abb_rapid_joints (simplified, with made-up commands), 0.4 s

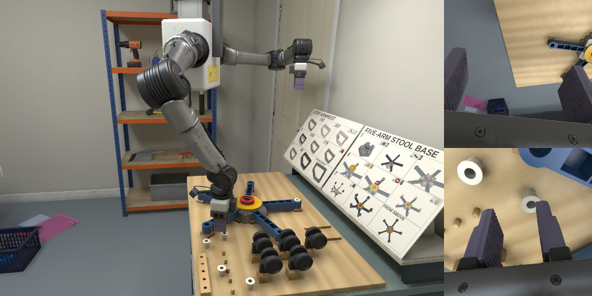R joints 34 77 -99 104 47 -35 52, 227 -471 907, 1 0 -100, 0 100 0, 36. L joints 83 36 -77 112 89 -100 75, 470 130 1311, 0 0 -100, 0 -100 0, 94. Torso joints 599. Base. Camera 383 -1243 1406, -19 94 -29, 98 20 1
T_ROB_R: MoveAbsJ [33.9,76.6,-99.0,103.9,46.5,-35.3,51.8], v10, fine, tool0;
T_ROB_R: g_MoveTo 36.4;
T_ROB_L: MoveAbsJ [83.5,36.4,-77.2,112.4,88.6,-100.2,75.3], v10, fine, tool0;
T_ROB_L: g_MoveTo 94.0;
Set_torso [598.5];
Set_base [0.0,0.0,0.0];

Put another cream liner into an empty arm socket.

T_ROB_R: MoveAbsJ [30.2,79.3,-100.5,100.4,46.2,-27.8,49.6], v150, fine, tool0;
